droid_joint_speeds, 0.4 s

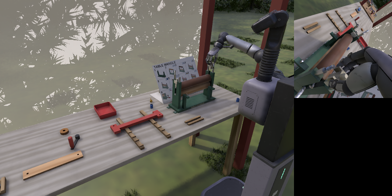R joints 109 45 90 64 -49 -93 -64, 535 -173 284, 0 0 -100, 0 100 0, 24, tips 13 20 104, 18 57 106, 3 57 105, -10 56 102. Torso joints 706. Base. Camera -450 947 771, 77 -44 -47, -51 -86 -3

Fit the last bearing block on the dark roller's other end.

[-0.01, 0.02, -0.01, 0.03, 0.00, 0.02, 0.00, 0.88, 0.000, 0.000, 0.000, 0.000, 0.000, 0.000, 0.000, 0.000, 0.000, 0.000, 0.000, 0.000, 0.000, 0.000, 0.000, 0.000]
